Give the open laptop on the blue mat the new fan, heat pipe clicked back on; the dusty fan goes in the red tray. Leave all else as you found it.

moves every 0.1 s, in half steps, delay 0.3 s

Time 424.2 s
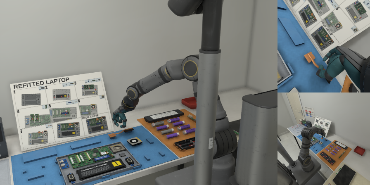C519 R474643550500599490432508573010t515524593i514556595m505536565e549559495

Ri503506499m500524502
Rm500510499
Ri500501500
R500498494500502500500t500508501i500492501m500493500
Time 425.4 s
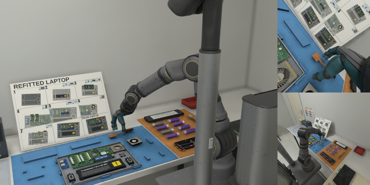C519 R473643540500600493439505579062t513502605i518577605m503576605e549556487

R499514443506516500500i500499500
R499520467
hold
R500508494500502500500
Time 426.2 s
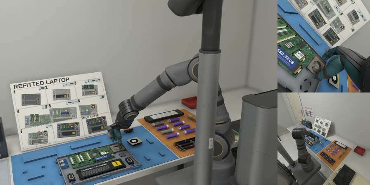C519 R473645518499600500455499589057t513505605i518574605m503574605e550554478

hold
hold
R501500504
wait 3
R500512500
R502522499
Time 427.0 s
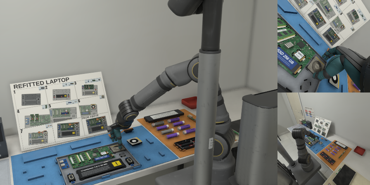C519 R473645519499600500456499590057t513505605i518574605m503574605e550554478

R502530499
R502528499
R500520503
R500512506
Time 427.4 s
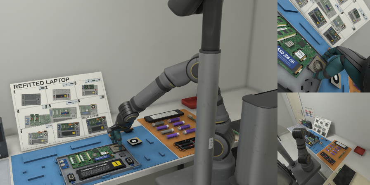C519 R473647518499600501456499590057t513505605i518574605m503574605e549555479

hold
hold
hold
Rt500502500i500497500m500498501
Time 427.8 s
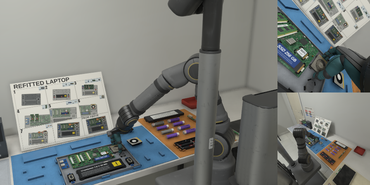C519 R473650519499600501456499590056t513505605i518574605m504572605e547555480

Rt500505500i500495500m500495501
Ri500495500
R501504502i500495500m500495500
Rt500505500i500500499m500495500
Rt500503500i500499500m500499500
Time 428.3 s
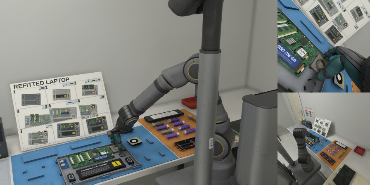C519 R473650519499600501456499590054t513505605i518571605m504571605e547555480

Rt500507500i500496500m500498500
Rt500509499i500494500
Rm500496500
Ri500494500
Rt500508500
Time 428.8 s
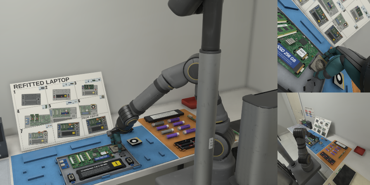C519 R473650519499600501456499590050t513507605i518570605m504570605e547555480

hold
hold
R501502502
R501498502
R503486500
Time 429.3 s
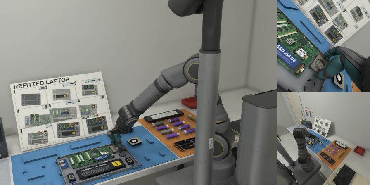C519 R472650519499600501456499590048t513509604i518569605m504570605e547555480

R503472500
R501448502
R506430508
R531426537502506499500
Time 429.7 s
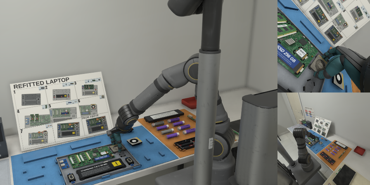C519 R473649519499600501456499590048t513509605i518569606m504569606e547555480

R560434572503512500500
R586456603503518500500
R602476621503522500500
R608490629504524499500
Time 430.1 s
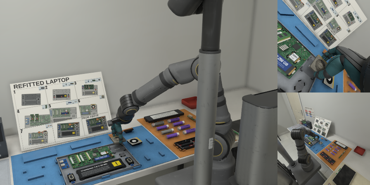C519 R475639522500600501457499590048t513508605i518569606m504569606e553554477

R612494633504526499500
R614496632504524499500
R615496633506524500500t501509499m500496499
R614496632506524500500
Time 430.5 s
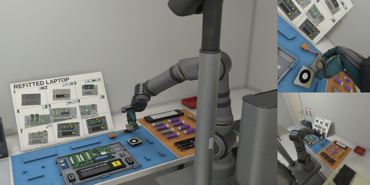C519 R491634541500600503468497595048t513508605i518569606m504569606e559553476

R612496633506524500500
R612494633504524499500
R612496633504524499500
R615496633506526500500
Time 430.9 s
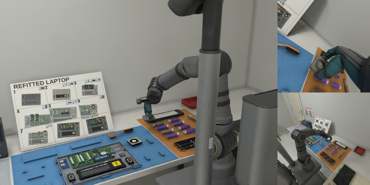C519 R509634563500600505482495598048t513508604i518569606m504569605e560553479

R615496633506526500500
R614496632506524500500
R612494633506524500500
R612496633506524500500
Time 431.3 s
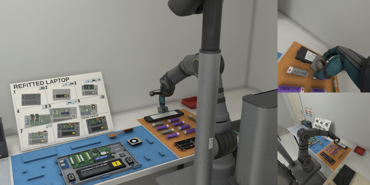C519 R528633586501600507496493600048t513508604i518569606m504569605e557555488

R612496633506524500500
R611496632506524500500
R611496632506524500500
R605498628506524500500
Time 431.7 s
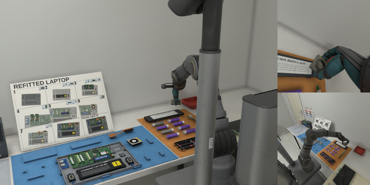C519 R546632608502600509510491599048t513508604i518569606m504569605e556560502

R600504622506522500500
R585516604506518500500
R567528582503516500500
R542540553503510500500
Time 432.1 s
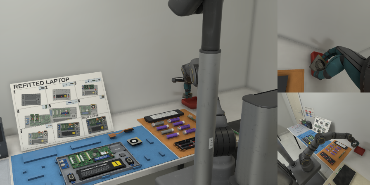C519 R564632629503599511523488597048t513508604i518569606m504569605e560572519

R523544530
R510534512
hold
hold
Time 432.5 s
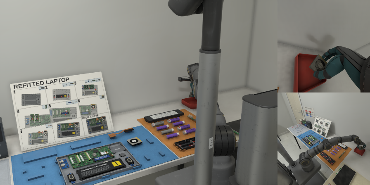C519 R575637643504599512531487594048t513508604i518569606m504569605e565591532

hold
hold
hold
hold
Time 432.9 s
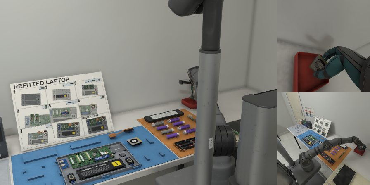C519 R576640644504599513531487594048t513508604i518569606m504569605e565595534

hold
R499498498
hold
hold
R499498498
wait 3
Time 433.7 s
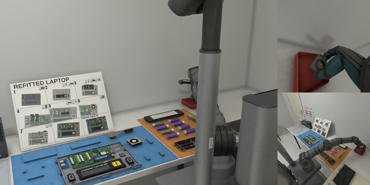C519 R576640643504599513531487594048t513508604i518569606m504569605e565594533

R496514495501500502500
R494530492503500503500
R492542494
R495542497
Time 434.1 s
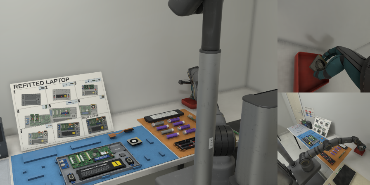C519 R576640643504599513531486594048t513508604i518569606m504569605e565594533

R496536498
R499528498
hold
Rt500507500i499495500m500497500
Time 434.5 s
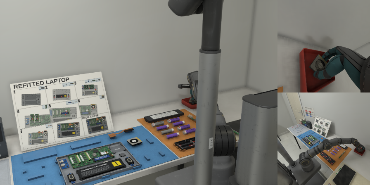C519 R575646642503599514531486594048t513508604i518569606m504569605e564592533

Rt500502500i500498500m500499500
Rt500499500i500501500m500501500
Rt500499500i500502500
R500500500t500498500i500502500m500502500
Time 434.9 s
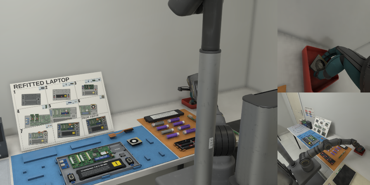C519 R574649642503599514531486594048t513508604i518569606m504569606e564593533

Rt500498500i500503500m500503500
Rt500497500i500504500m500505500
Rm500504500
hold
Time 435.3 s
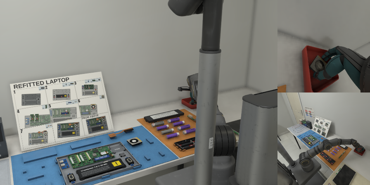C519 R574649642503599514531486594053t513506604i518571606m504571606e564593533

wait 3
R500486500t500499500
R500468500
R501442502
R498426494t500497500i500503500m500503500
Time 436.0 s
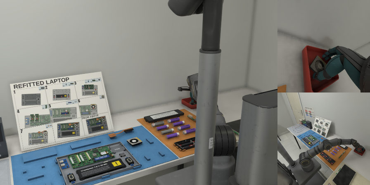C519 R574649642503599514531486594058t513504604i518574606m503575606e564593533

R477420470498506501500i500504500m500504500
R451424439498510501500
R427448407497516503500
R413472385497522503500
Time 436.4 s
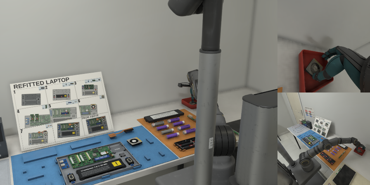C519 R574642642503599514532486594060t513503604i518575606m503575606e564591532

R404492374494524502500e432412403
R402500368494524502500
R399502368494524502500
R398504366494524502500
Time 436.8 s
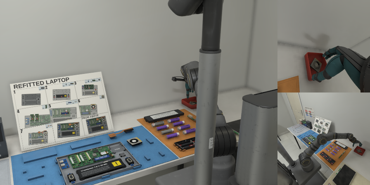C519 R564632630503599513539487591065t513501604i518578606m503579606e556576521

R398504366494524502500
R399504368494524502500
R399502368494524502500
R399502368494524502500
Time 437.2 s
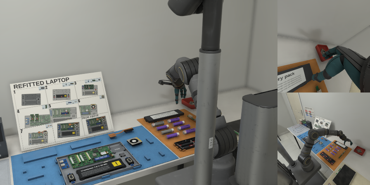C519 R548632608503599510551490586065t513501604i518578606m503579606e546564505

R399502368496526501500
R399504371496526501500
R399504371494524500500
R398502369494524502500
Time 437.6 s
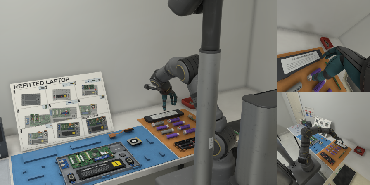C519 R531633586502600507562493578065t513501604i518578606m503579606e544559492

R399502368494524502500
R398502369494524502500
R400504372494524502500
R407510380494522502500
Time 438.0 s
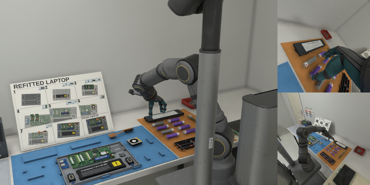C519 R515633564502600505572495569065t513501604i518578606m503579606e542558485

R422522398496518501500
R439534421496514501500
R462542451
R481544474
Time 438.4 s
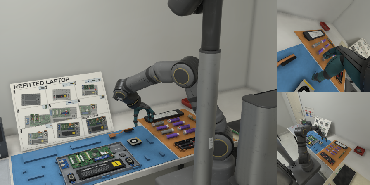C519 R499634543501600503581498558065t513501604i518578606m503579606e538559481

R494534490
hold
hold
hold
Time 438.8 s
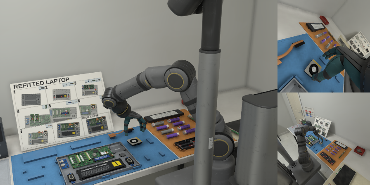C519 R491640532501600501584499554065t513501604i518578606m503579606e532562480

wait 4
R501498504
hold
hold
hold
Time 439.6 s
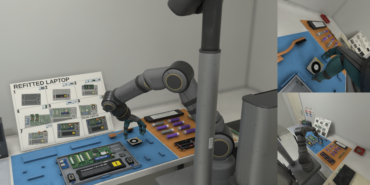C519 R490643532501600501585499553065t513501604i518578606m503579606e531562480

hold
R503516500
R504530499499500498500
R504538499
R504534499
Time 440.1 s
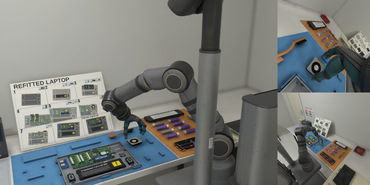C519 R490643532500600501585499553065t513501604i518578606m503579606e531562480

R503524500
hold
hold
hold
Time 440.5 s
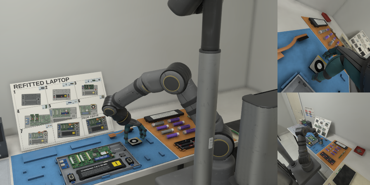C519 R491648532501600500584499554065t513501604i518578606m503579606e529564481

Rt500503500i500499500m500498500
Rt500509500i500493500m500492500
Rt500512500i500490500m500488500
Rt499505500i500490500m500489500
Rt499504500i500497500m500495500
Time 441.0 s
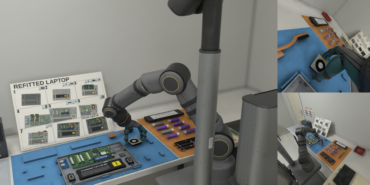C519 R491649532501600500585499553063t513502604i518577606m503578606e529564481

Rt500503500i500501500m500500499
Rt500509499i500500499m500500499
Rt501510499i500497499m500499499
Ri500495500m500496500
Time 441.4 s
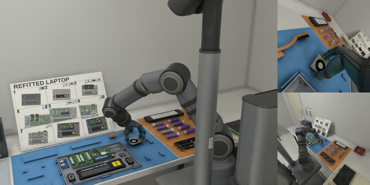C519 R491649532501600500585499553050t513507605i518569606m503569606e529564481

Ri500494500m500494500
hold
Rt500508500m500495499
hold
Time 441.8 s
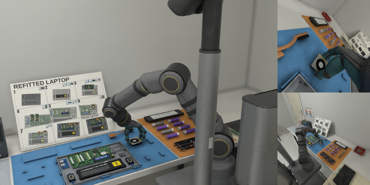C519 R491649532501600500585499553048t513510604i518571605m503571605e529564481

hold
R501488502
R500476500500498500500
R496462498500490500500
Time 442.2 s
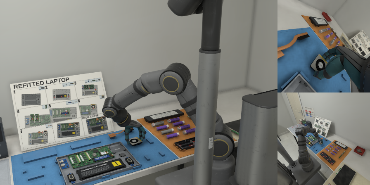C519 R491649532501600500585499553048t513509605i518570605m503569605e529564481

R492458494500478500500
R485468489500460500500
R479482484500446500500
R473492481500436500500
